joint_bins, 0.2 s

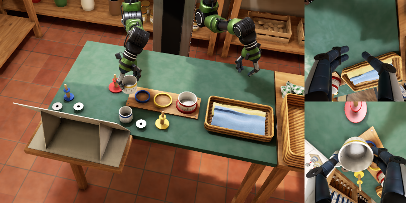R joints -21 15 104 -30 -91 -137, 566 -96 137, 0 -1 -100, -86 51 0, 68, tips 0 -42 145, 12 43 147, -12 43 147. L joints 34 -11 132 -16 -84 -158, 347 440 127, 0 0 -100, 50 86 0, 31, tips 0 25 145, 12 -23 146, -12 -23 147. Torso joints 690. Base. Camera 1524 223 1187, -63 -13 -76, -22 97 1

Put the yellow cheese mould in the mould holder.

116 129 123 128 131 129 108 128 128 128 128 128 128 128 128 128 128 128 128 128 128 128 63 128 128 128 128 128 128 128 128 128 128 128 128 128
